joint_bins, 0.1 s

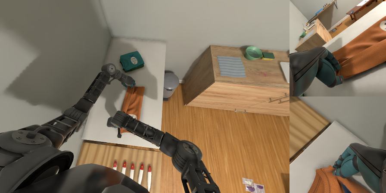R joints 38 -11 -97 75 48 -60 -21, 193 234 35, 8 -22 -97, -36 90 -23, 0, tips 14 39 125, 22 51 126, 4 51 125, -13 47 121. L joints 10 23 1 76 59 -78 -79, 491 325 40, 0 -1 -100, -38 93 0, 22, tips 16 -30 123, 21 -65 124, 4 -69 125, -12 -69 122. Torso joints 496. Base. Camera 209 26 834, 31 17 -93, 47 -88 0

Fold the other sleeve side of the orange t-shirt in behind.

123 132 134 132 125 128 123 0 128 128 128 128 128 128 128 128 128 128 128 128 127 128 129 129 128 128 128 76 128 128 128 128 128 128 128 130 128 128 128 128 127 128 128 128
